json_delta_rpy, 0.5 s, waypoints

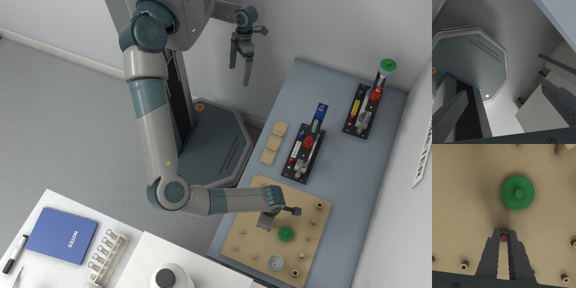R 543 -413 793, 0 1 -100, 0 -100 -1, 14. L 200 116 837, 3 -39 -92, 71 -64 29, 128. Base. Camera 635 -850 2309, -24 38 -89, 91 41 -6

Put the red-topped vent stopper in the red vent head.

{"right": {"position": {"x": 4.5, "y": 30.5, "z": 83.1}, "rotation": {"roll": -0.6, "pitch": -0.3, "yaw": 0.6}, "grip": 0.00}, "left": {"position": {"x": 0.0, "y": 0.3, "z": 0.0}, "rotation": {"roll": 0.1, "pitch": 0.1, "yaw": -0.5}}, "base": {"forward": 0.0, "left": 0.1, "turn_left": 0.0}}
